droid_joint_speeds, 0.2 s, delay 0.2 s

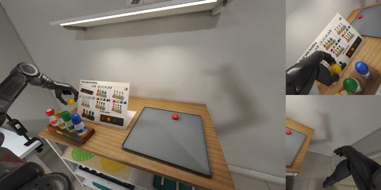R joints 123 35 -60 97 83 -115 58, 447 -157 408, 0 0 -100, 100 0 0, 96, tips 15 -12 123, 21 106 124, 4 106 125, -13 107 122, -28 104 102. L joints 86 110 -57 65 110 -87 -44, 231 730 218, 0 -1 -100, -100 6 0, 33, tips 15 -23 124, 24 -70 125, 6 -71 125, -10 -42 56, -22 -42 51. Torso joints 219. Base. Camera 121 61 512, 65 58 -49, 63 -77 -7

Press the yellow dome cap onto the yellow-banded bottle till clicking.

[0.00, 0.00, 0.00, 0.00, 0.00, 0.00, 0.00, 0.00, 0.000, 0.000, 0.000, 0.000, 0.000, 0.000, 0.000, 0.000, 0.000, 0.000, 0.000, 0.000, 0.000, 0.000, 0.000, 0.12, 0.08, -0.26, -0.37, -0.05, 0.15, -0.13, 0.81, 0.000, 0.000, 0.000, 0.000, 0.000, 0.000, 0.000, 0.000, 0.000, 0.000, 0.000, 0.000, 0.000, 0.000, 0.000, 0.000, 0.000, 0.000, 0.00]
